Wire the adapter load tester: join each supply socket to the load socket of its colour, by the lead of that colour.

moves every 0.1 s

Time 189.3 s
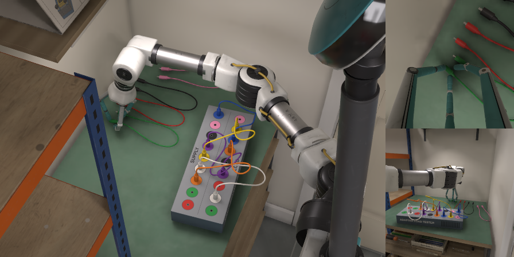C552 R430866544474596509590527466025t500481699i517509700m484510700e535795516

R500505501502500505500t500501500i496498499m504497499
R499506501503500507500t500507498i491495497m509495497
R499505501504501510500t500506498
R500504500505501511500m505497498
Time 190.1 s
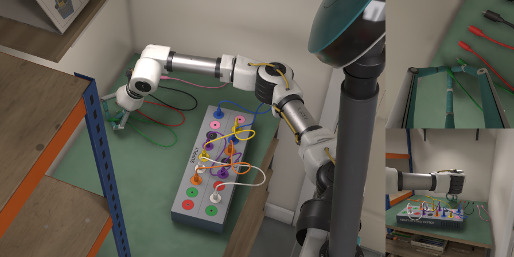C552 R427867545455588517582548469012t500485698i509505697m490506697e548798521

R501483499t500507498i491495497m508495497
R501475498t500508498i491495497m510494497
R500477498
R501487498t500506498
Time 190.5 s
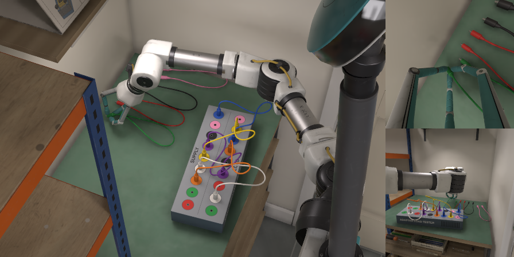C552 R427861545454587518581550470010t500487698i509505697m491505698e550797522

Ri490495496
hold
hold
R508491490t500512496i484492493m516491493
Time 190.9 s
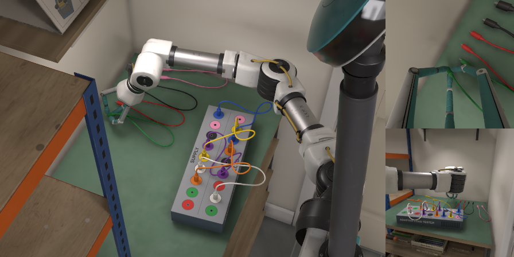C552 R428860545454587518581550470010t500487698i509505697m491505698e550796522

R517483479t500514495i480490491m520489491
R529472465497502498500t500515495i479489491m521489491
R536464455493503495500i479489490
R540459450489506490500
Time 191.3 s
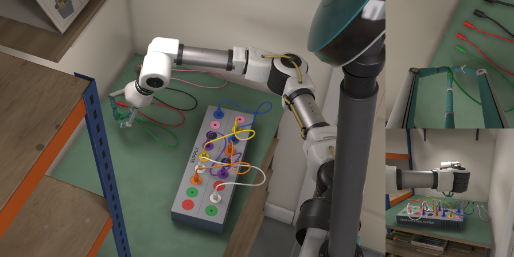C552 R437851533457589515582546465008t500488697i508505697m491505698e557793524

R541458449485508486500m521488490
R541456448482511482500
R541456448481512480500e487481497
R541458448480513478500e483481496
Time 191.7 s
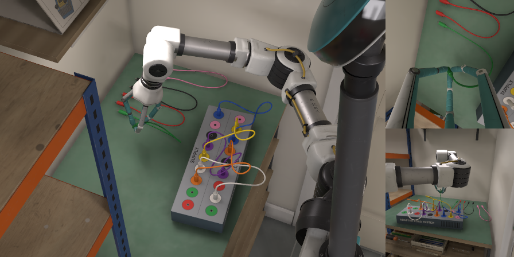C552 R453837515476597500583521448008t500488697i508505697m491505697e557787524

R542461448481514477500
R543467446481514475500
R545474444483514475500
R546483441484513476500e493495498
